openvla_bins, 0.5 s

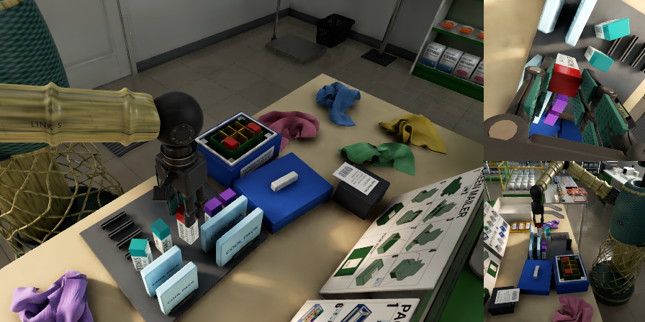R -116 99 671, -5 72 69, -80 -44 40, 35. Base. Camera 756, 6 -72 -69

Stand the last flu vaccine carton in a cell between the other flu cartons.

154 61 160 127 131 132 66 128 128 128
